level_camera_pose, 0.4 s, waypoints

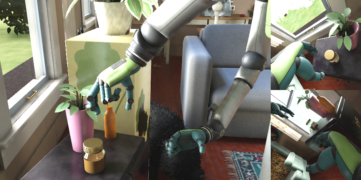R 165 487 747, -19 -5 -98, -98 -2 20, 82, tips 15 -2 124, 21 96 125, 4 95 125, -13 96 121, -28 95 107. L -58 291 640, -1 100 0, 97 1 23, 66, tips 15 -6 124, 23 -87 125, 6 -87 125, -10 -40 66, -21 -39 60. Camera 492, 0 36 93, 100 0 0
R541622437481495402402498520082t500500500i500500500m500500500r500500500l500500500 L485573410499600500597501523066t500500500i500500500m500500500r500500500l500500500

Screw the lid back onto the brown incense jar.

done
